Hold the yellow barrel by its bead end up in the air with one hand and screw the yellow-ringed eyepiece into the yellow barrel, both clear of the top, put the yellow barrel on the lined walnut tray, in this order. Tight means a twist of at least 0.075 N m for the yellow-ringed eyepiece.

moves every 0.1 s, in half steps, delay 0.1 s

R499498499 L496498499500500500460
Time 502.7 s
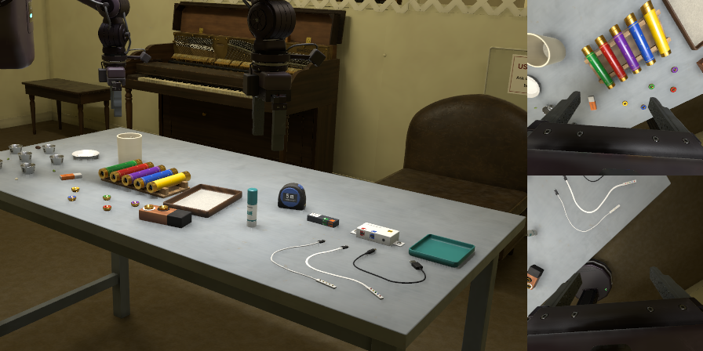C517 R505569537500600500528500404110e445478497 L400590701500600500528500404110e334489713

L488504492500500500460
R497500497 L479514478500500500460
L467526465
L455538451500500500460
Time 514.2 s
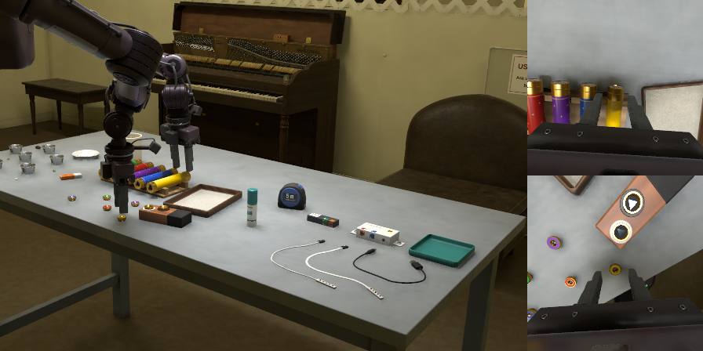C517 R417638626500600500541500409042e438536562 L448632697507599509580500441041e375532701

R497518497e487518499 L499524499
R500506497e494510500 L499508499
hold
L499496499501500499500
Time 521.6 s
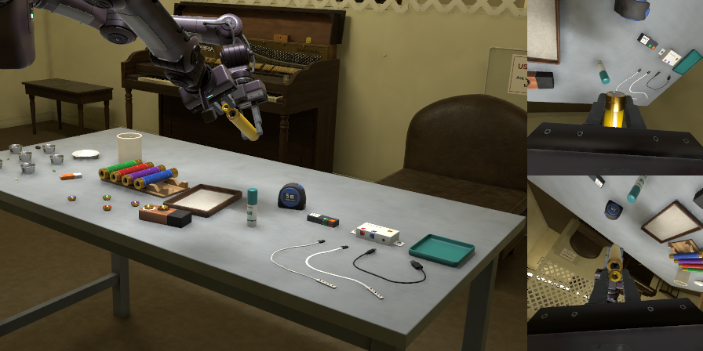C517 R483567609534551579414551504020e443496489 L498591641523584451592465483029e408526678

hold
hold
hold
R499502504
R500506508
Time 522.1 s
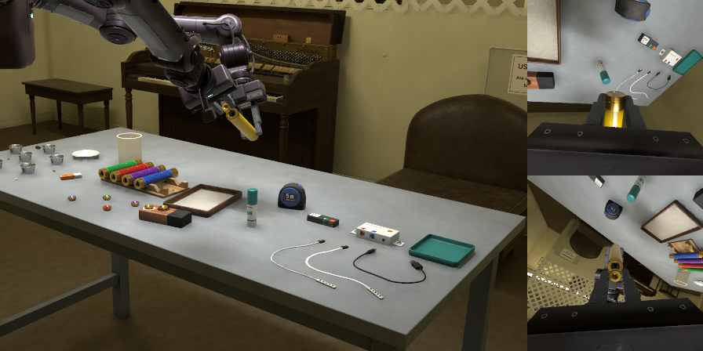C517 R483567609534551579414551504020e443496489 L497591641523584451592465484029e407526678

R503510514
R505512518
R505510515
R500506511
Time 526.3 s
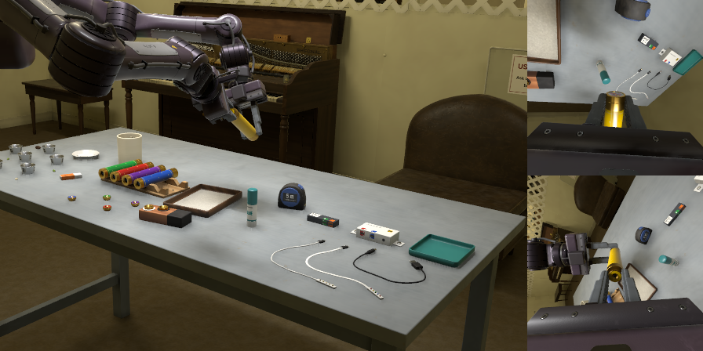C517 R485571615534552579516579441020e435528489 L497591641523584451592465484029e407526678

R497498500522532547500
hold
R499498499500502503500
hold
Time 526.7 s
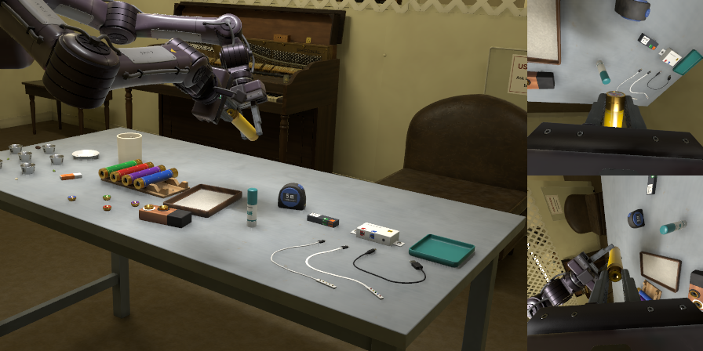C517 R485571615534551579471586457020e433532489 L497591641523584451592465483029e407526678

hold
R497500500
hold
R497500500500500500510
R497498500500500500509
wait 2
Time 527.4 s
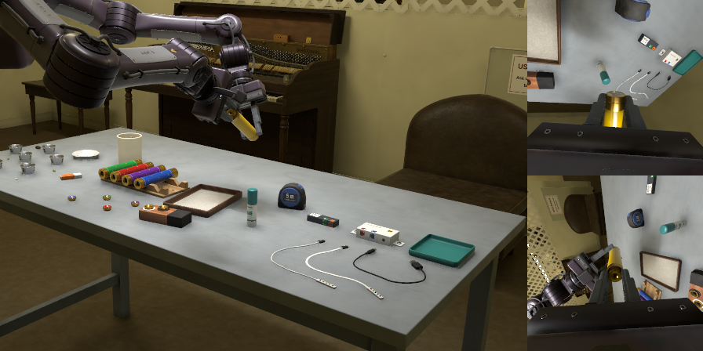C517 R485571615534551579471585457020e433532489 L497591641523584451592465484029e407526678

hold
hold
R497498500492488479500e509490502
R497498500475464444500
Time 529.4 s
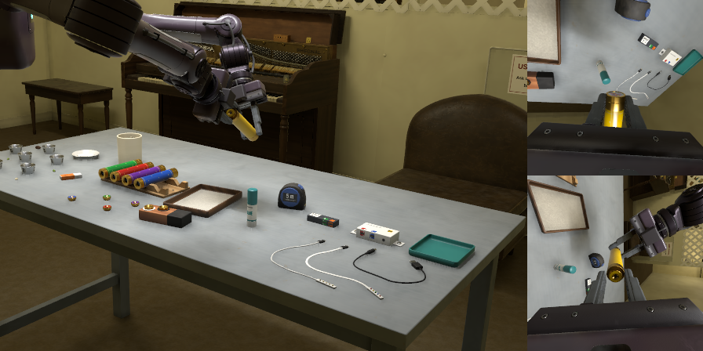C517 R485571615534551579516414549029e442513490 L497591641523584451592465483029e407526678

R497498500464444415500
R497498500462446414500
R497498500462446414500e513474515
R497498500462444417500
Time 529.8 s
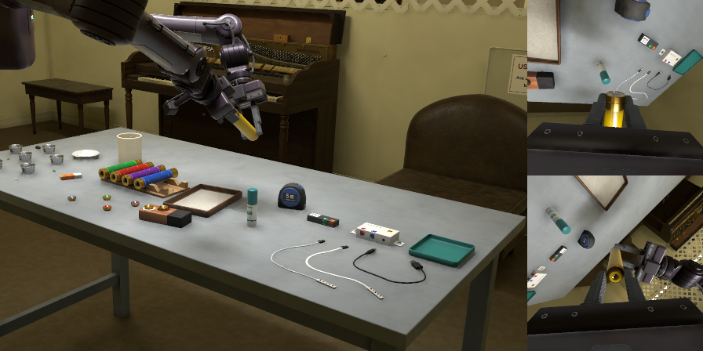C517 R485572615534551579442446561029e443509491 L497591641523584451592465483029e407526678

R497498500461444415500
R497500500462444414500
R497498500464444415500
R499498499464444415500e511474515
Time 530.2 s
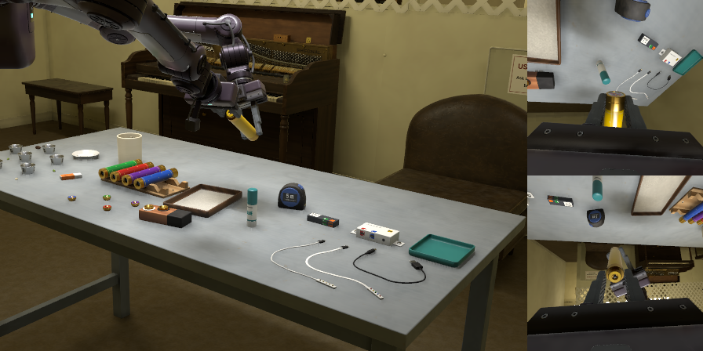C517 R485572615534552579406513532029e445503493 L497591641523584451592465484029e407526678

R497498500472456433500
R497498500487480469500
hold
hold
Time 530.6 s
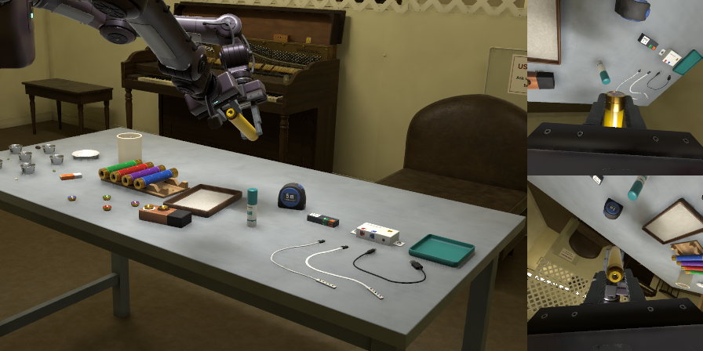C517 R485571615534551579414551504029e447499495 L497591641523584451592465484029e407526678

hold
R497500500500500500471
hold
R497498500
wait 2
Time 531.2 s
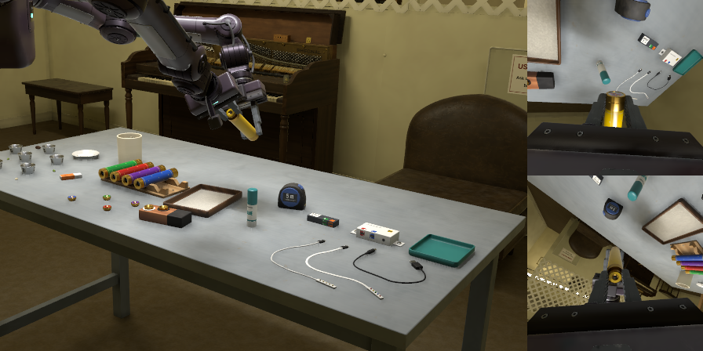C517 R485572615534551579414551504021e447499495 L497591641523584451592465484029e407526678

hold
R497498500507514520500
R497498500524536554500
R499498499535550578500
R499498499538556583500
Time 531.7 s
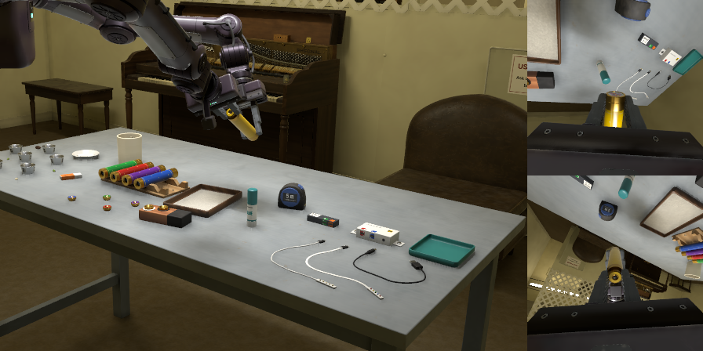C517 R485571615534552579407532519020e446501494 L497591642523584450592465484029e407526678

R497498500538556583500e496524496
R497498500536556585500
R497498500538556586500
R497498500538556586500
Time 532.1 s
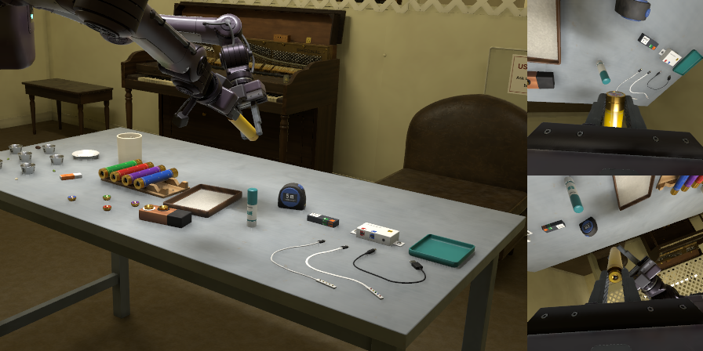C517 R485571615534552579426463556020e444506492 L497591641523584450592465484029e407526678

R499498499536556585500e496520499
R499498499538556583500
R499498499538556583500
R499498499536556585500e496520502
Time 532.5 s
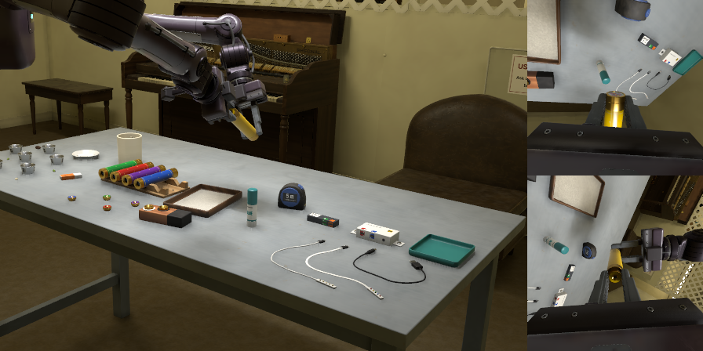C517 R485571615534551579493418556020e442512490 L497591641523584451592465484029e407526678

R497498500536556585500
R497500500536556585500
R496500499536556585500
R497498497536556585500e496516502
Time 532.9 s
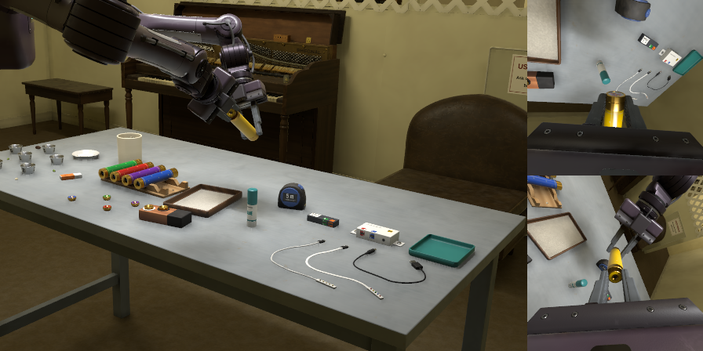C517 R485571615534551579565427520020e441516489 L497591641523584451592465484029e407526678

R496498499538556586500
R497498500538556586500
R497500500536556585500
R497498500536556585500
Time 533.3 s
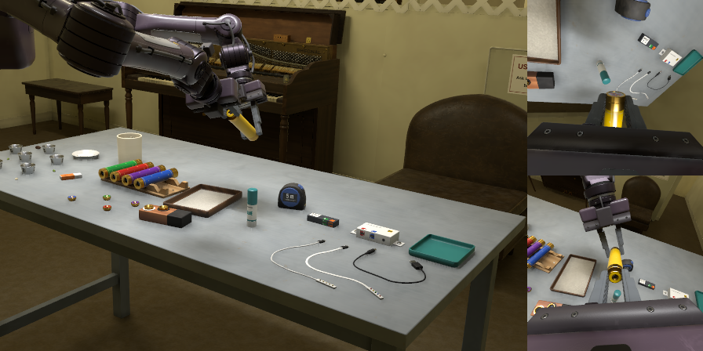C517 R485571615534551579594485470020e439521489 L497591641523584451592465484029e407526678

R496498499538556583500e494518503
R497498497539556585500
R499498499538556586500
R497498500536554585500
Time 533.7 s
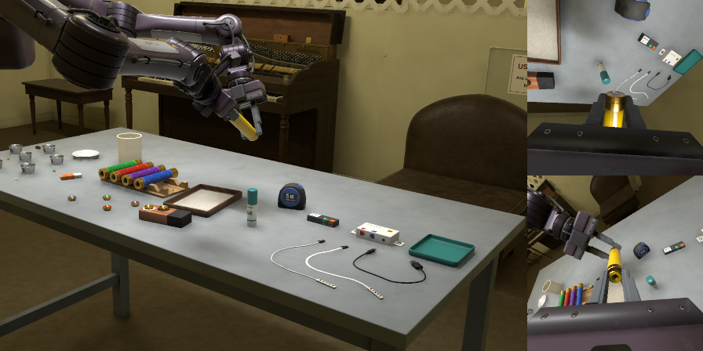C517 R485572615534551579560552440020e436525489 L497591641523584451592465483029e407526678

R497498500538556583500
R496498499539556585500e492520506
R496498499530542565500
R497498500513520531500
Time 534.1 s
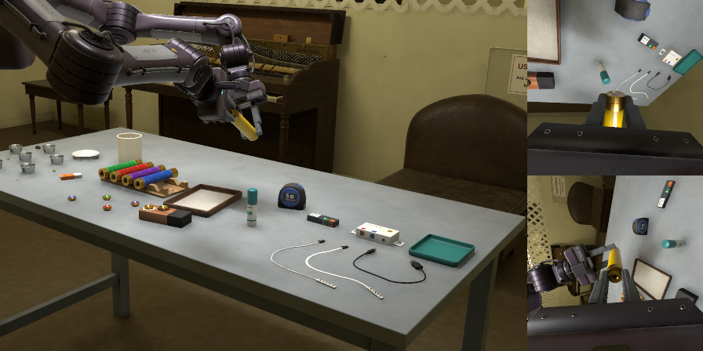C517 R485572615534551579487586450020e434531489 L497591641523584451592465483029e407526678

hold
hold
hold
R497498497500500500510
R497498497500500500509
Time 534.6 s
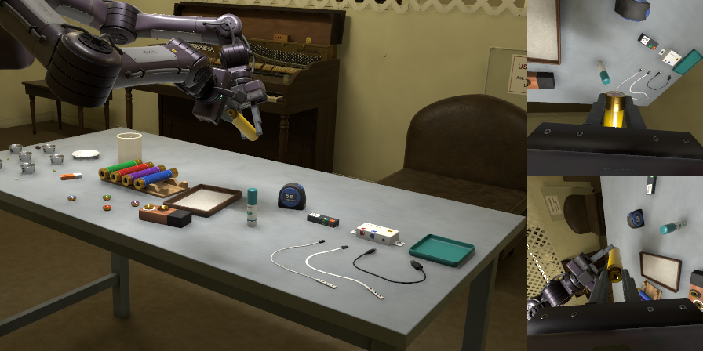C517 R485572615534552579471585457020e434531489 L497591641523584451592465483029e407526678

hold
hold
hold
hold
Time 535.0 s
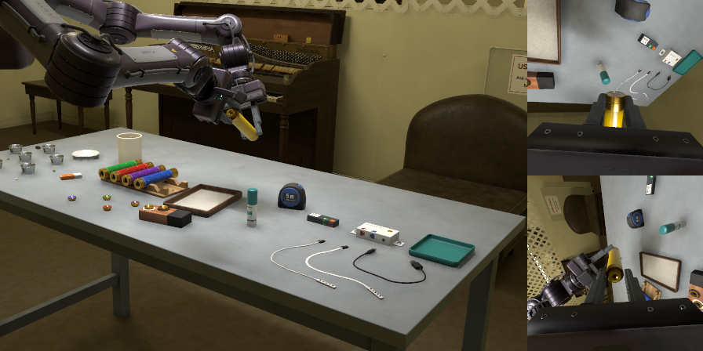C517 R485572615534552579471585457029e433531489 L497591642523584451592465484029e407526678

R497498500492486479500
R497498500475464444500
R497498500465450422500
R497498500464444415500
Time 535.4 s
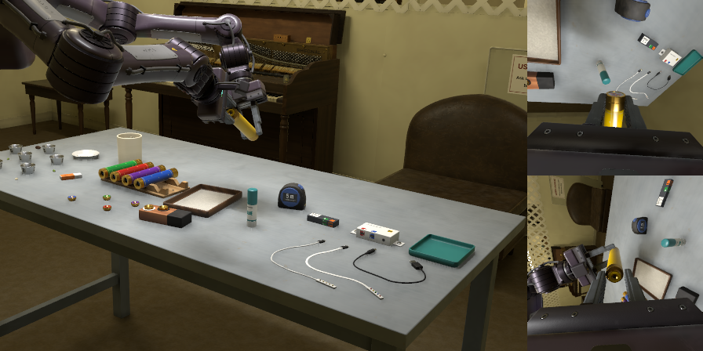C517 R485571615534552579504583444029e434530489 L497591641523584451592465484029e407526678

R497498500464444415500e516476504
R497498500464444415500
R497498500462444414500
R497498500462444414500
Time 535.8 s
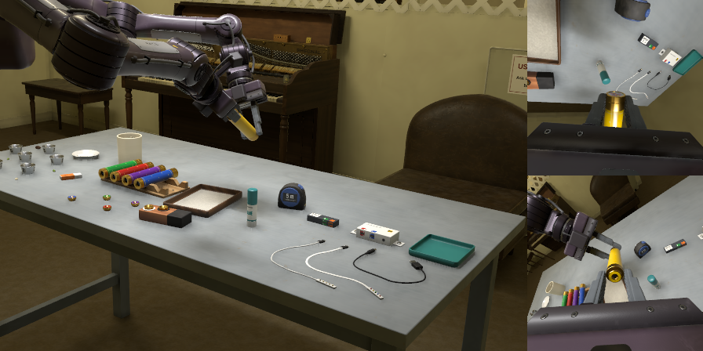C517 R485572615534551579572540444029e437525489 L497591641523584451592465483029e407526678

R497498500462444414500
R497498500464446415500e514476505
R497498500462446414500
R497498500462444414500
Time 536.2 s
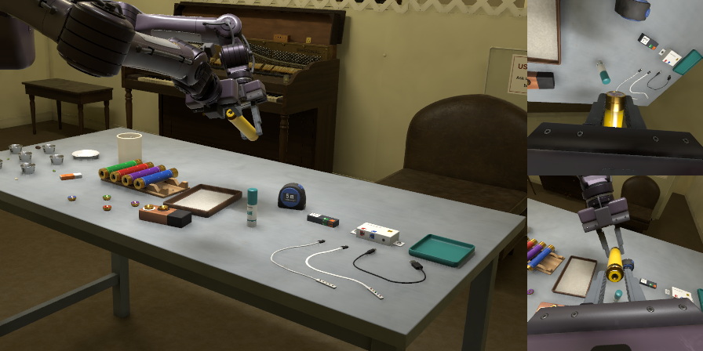C517 R485571615534551579593470480029e439520489 L497591641523584451592465483029e407526678

R497498500461444415500
R497498500462444417500
R496498502464444415500
R497498500462444414500e513476509
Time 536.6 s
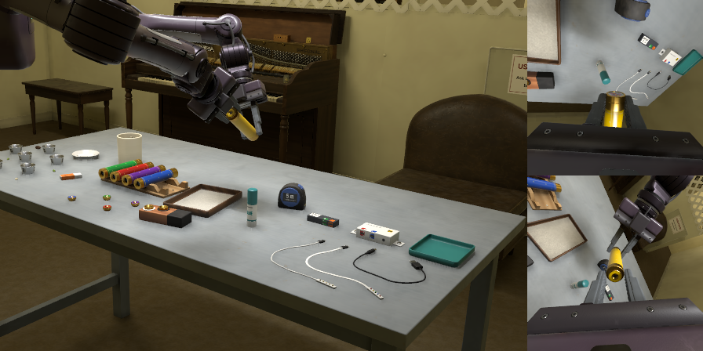C517 R485571615533552579552420530029e441516489 L497591641523584451592465483029e407526678

R497498500464444415500
R497498500464444415500
R497500500462446414500
R497498500462446414500e512476511
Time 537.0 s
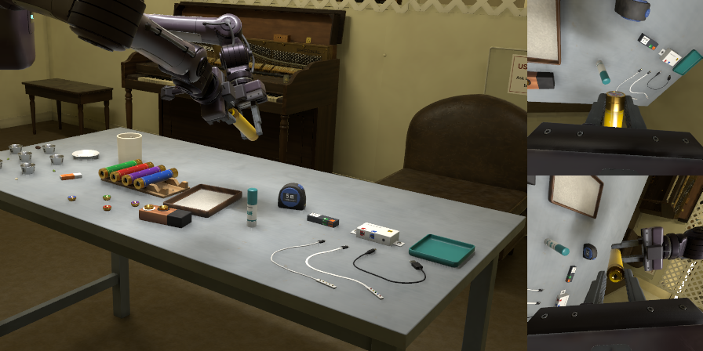C517 R485571615534552579477423560029e443511490 L497591641523584451592465483029e407526678

R499498499464444415500
R499498499464444415500
R497500500462444414500
R496498502462444414500e514474518
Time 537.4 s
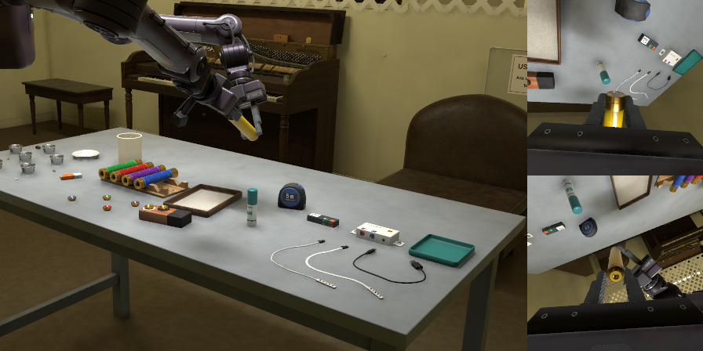C517 R485572615534551579417477551029e444506492 L497591641523584451592465484029e407526678

R497498500470458435500
R499498499486480471500
hold
R497498500500500500500
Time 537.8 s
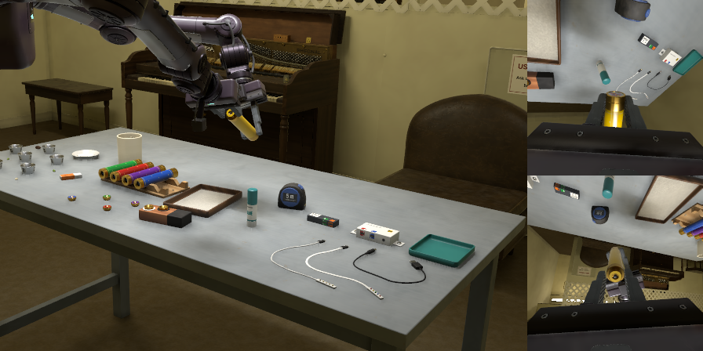C517 R485571615534552579406519528029e446502493 L497591641523584451592465484029e407526678

hold
R497498500500500500471
hold
hold
hold
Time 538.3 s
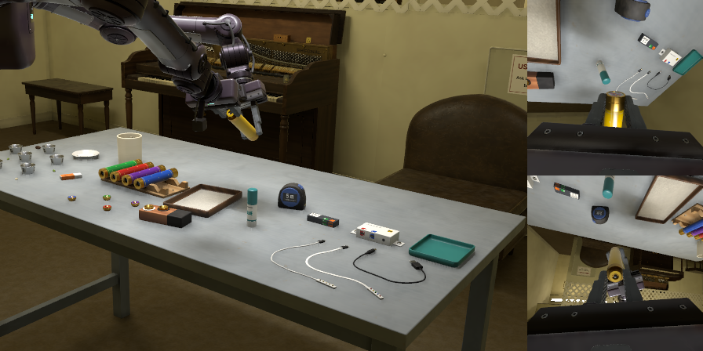C517 R485571615534552579406518528021e446502493 L497591641523584451592465484029e407526678

hold
hold
R497500500509514519500
R497500500524536554500
R497498500533550576500
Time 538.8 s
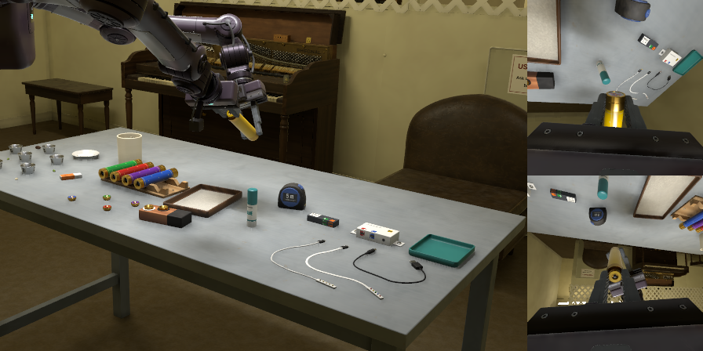C517 R485572615534552579407505537020e446502493 L497591642523584451592465484029e407526678

R499498499538556583500
R499498499538556583500
R497498500536556585500e496522499
R497498500536556585500
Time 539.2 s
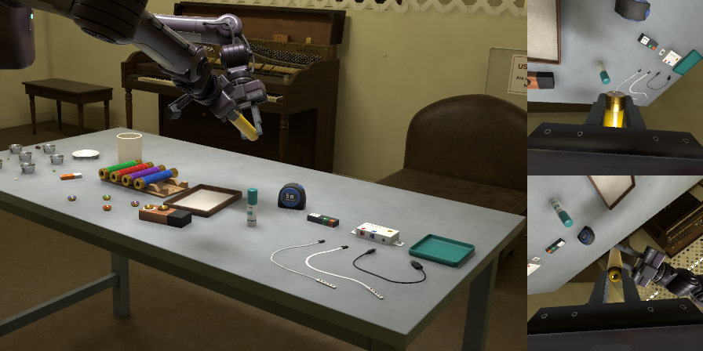C517 R485571615534552579447441561020e444508491 L497591641523584451592465484029e407526678

R497500500538556586500
R497500500538556583500e496518499
R497498500536556585500
R497498500536556585500
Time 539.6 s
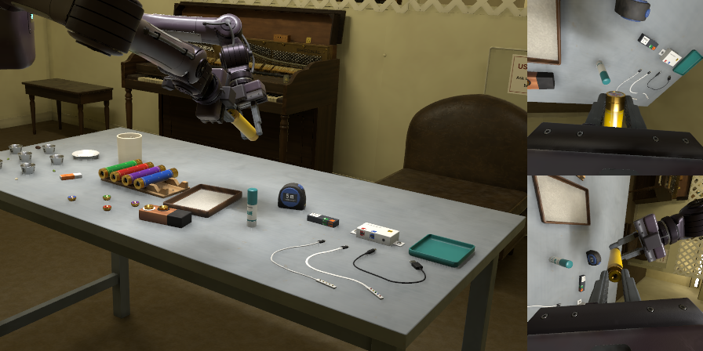C517 R485572615534551579522414546020e442513490 L497591641523584451592465483029e407526678

R497498500536556585500
R497498500538556586500
R497498500538556586500
R497500500538556583500e496518502
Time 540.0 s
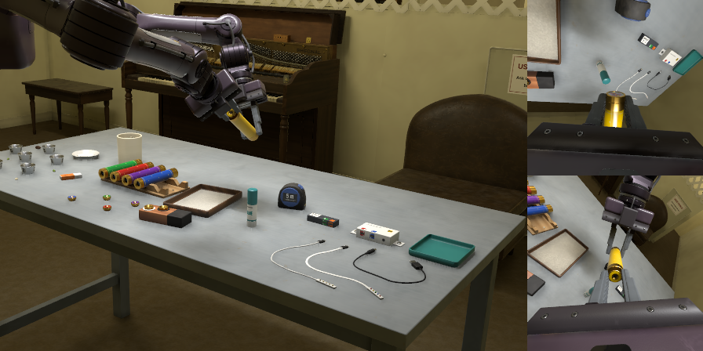C517 R485571615534552579583445501020e440518489 L497591641523584451592465484029e407526678

R497498500538556583500
R497498500536556585500
R497498500538556586500
R497498500539556585500
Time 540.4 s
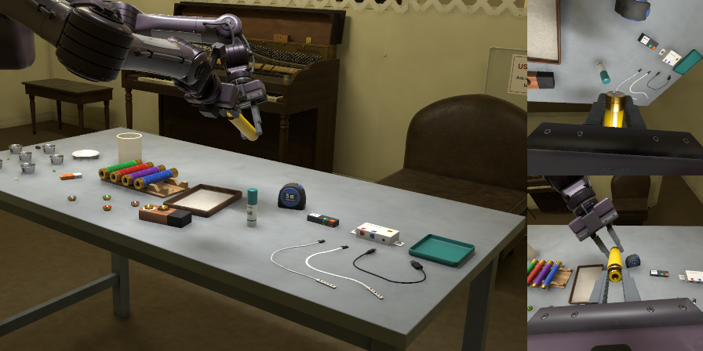C517 R485571615534552579588511455020e438522489 L497591641523584450592465484029e407526678

R499498499538556583500e493518505
R499498499536554585500
R497498500538556586500
R497500500536556585500
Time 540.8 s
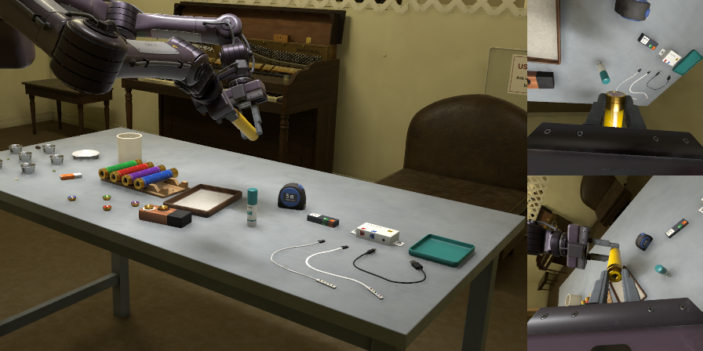C517 R485571615533552579535571439020e436526489 L497591641523584451592465484029e407526678

R497498500538556583500e492522506
R497498500530544565500
R496498499513520531500
R499498499503504506500
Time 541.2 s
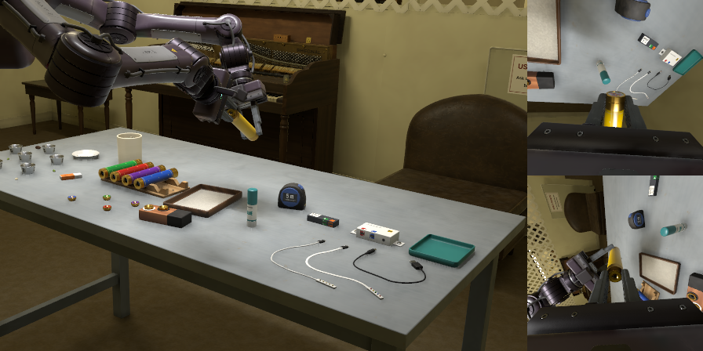C517 R485572615534552579472585456020e433531489 L497591641523584451592465483029e407526678

hold
hold
R497498500500500500510
R496498499500500500509
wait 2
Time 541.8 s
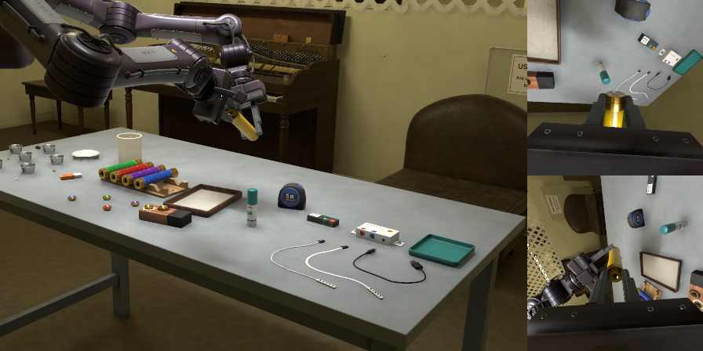C517 R485572615534551579471585457020e433531489 L497591641523584451592465484029e407526678

hold
hold
R497498500491488481500
R497498500476464446500
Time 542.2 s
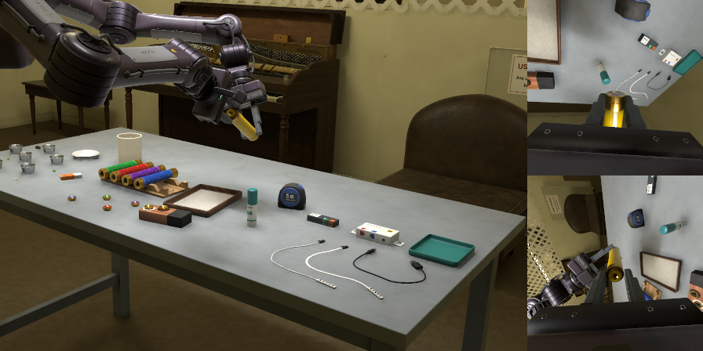C517 R485572615534551579474586455029e433531489 L497591641523584451592465484029e407526678

R499498501465450422500
R497498500464446415500
R497498500462444414500e517474502
R497498500462444414500
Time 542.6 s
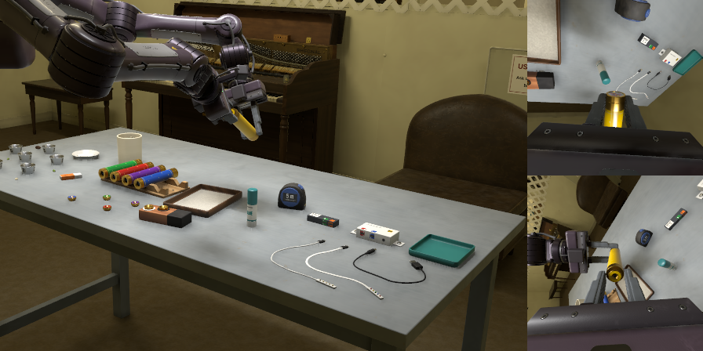C517 R485572615534551579541567438029e435528489 L497591641523584451592465484029e407526678

R497498500462444414500
R497500500461444415500
R497498500462444417500
R497498500464444415500
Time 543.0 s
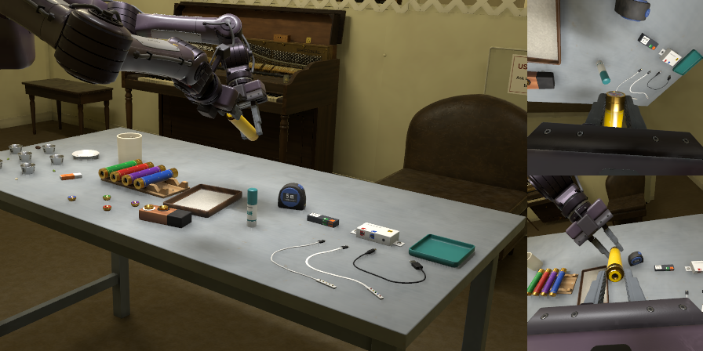C517 R485571615534552579591505458029e438523489 L497591641523584451592465483029e407526678

R499498499462444414500e514474505
R497498500462444414500
R497498500464444415500
R497498500464444415500
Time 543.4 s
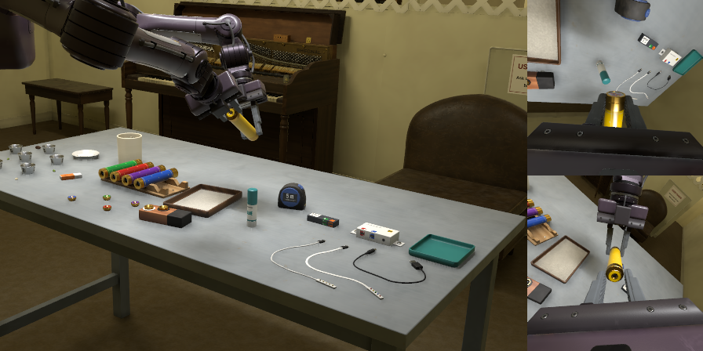C517 R485572615534552579580440505029e440518489 L497591641523584451592465483029e407526678

R497498500462444414500
R497498500462444414500
R497498500462444414500e513476509
R497498500464446415500
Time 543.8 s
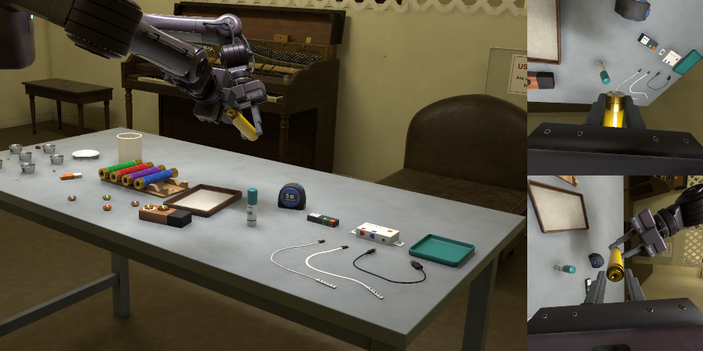C517 R485572615534552579516415549029e442514490 L497591641523584451592465483029e407526678

R497498500464446415500
R497498500464444415500
R497498500462444414500e513474515
R497498500462444414500
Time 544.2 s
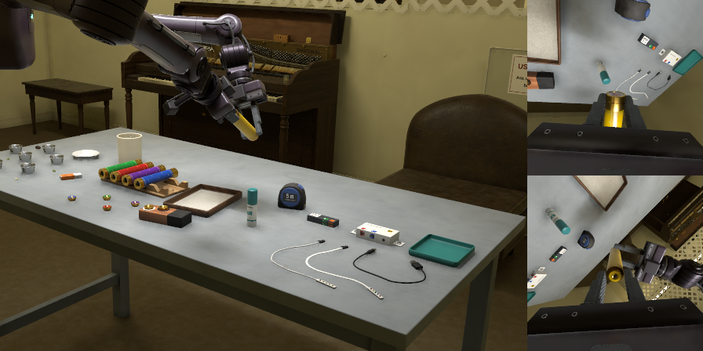C517 R485571615534551579442445560029e443509491 L497591641523584451592465483029e407526678

R497498500462444414500
R497500500464444415500
R497498500472458436500
R499498499486480471500
